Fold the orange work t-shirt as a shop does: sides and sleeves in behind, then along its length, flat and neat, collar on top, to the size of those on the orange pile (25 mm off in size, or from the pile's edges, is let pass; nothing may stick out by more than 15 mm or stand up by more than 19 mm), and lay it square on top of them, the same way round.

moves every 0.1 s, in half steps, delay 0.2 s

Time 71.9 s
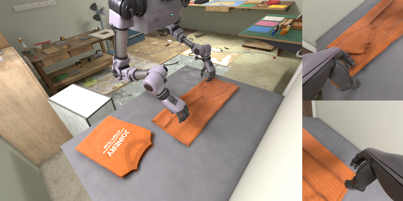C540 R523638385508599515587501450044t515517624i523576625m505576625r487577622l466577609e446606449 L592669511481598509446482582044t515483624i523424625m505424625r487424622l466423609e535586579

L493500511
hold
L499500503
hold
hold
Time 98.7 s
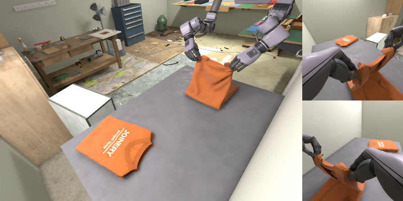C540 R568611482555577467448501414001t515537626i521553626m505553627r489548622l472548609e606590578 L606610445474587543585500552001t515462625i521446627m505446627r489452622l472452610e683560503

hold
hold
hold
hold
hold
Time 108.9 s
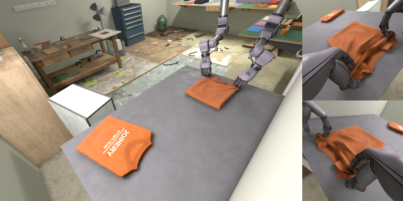C540 R605664520535594505467518407044t515517624i523577626m505576625r487576622l466577609e646605602 L645665480503595531588483545044t515482625i523424625m505423626r487423621l466423609e704597542

B495501500
B496501500
B496501500
B496501500
B496501500
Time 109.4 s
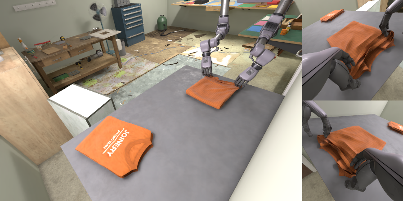C540 R607664522535594505467518407044t515517624i523577626m505576625r487576622l466577609e648605604 L647665482503595531588483545044t515482625i523424625m505423626r487423621l466423609e707597544

B497500500
B497500500
B497501500
hold
B498500500
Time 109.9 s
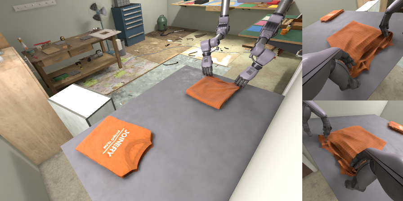C540 R608664524535594505467518407044t515517624i523577626m505576625r487576622l466577609e649605606 L648665483503595531588483545044t515482625i523424625m505423626r487423621l466423609e708597545

hold
hold
hold
hold
hold
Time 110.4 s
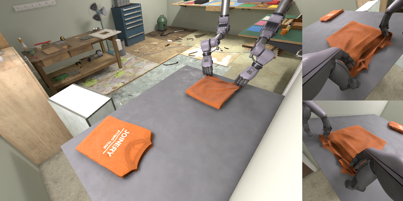C540 R609664524535594505467518407044t515517624i523577626m505576625r487577622l466577609e649605606 L649665483503595531588483545044t515482625i523424625m505423626r487423621l466423609e708597546

hold
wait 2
R503500501500496500500 L501500504500504500500
R505500503500492500500 L504500505500506500500
R508502504500490500500 L505502509500508500500
R509502503500488500500 L506502511500510500500
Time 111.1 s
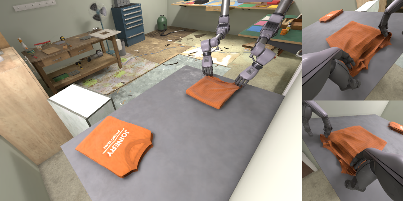C540 R609664524534594506469518406044t515517624i523577626m505576625r487577622l466577609e649605606 L649665484504595531589483543044t515482625i523424625m505423626r487423621l466423609e708597546

R512502505500486500500 L506502511500512500500
R512502505500484500500 L507502510500514500500
R512502505500484500500 L507502510500514500500
R512502505500484500500 L508502512500514500500
R513502507500484500500 L509502514500516500500
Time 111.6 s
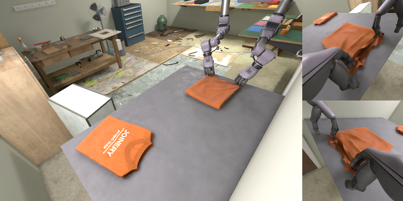C540 R612665525533594510480517404044t515517624i523577626m505576625r487577622l466577609e649605606 L651665486507595530592483534044t515482625i523424625m505423626r487423621l466423609e709598546

R513502507500484500500 L509502514500516500500
R512502505502484499500 L506500513500514500500
R512502505502484499500 L506500511502512499500
R512502505499484498500 L505502509502512499500
R512502505499486498500 L507502508500512500500
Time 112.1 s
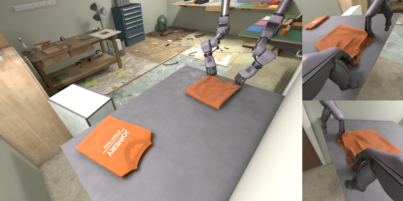C540 R615665527531594516496518402044t515517624i523577626m505576625r487577622l466577609e649605605 L653666490511595529596483520044t515482625i523424625m505423626r487423621l466423609e710598547

R508502504500490500500 L505502509500510500500
R507502502500492500500 L504500507500508500500
R505502503500494500500
L501500502
hold
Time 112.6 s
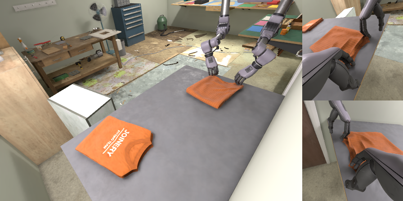C540 R617666528530594518505517402044t515517624i523577626m505576625r487577622l466577609e649605605 L654666492513595528598483512044t515482625i523424625m505423626r487423621l466423609e710598547

hold
Rr500499500
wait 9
R498486501499502496500 L502488499503500503500
R496474501496504495500 L501474497506500506500
R494468500494504494500 L501468496506498506500
R494468500494504494500r500501500 L501470496506498506500
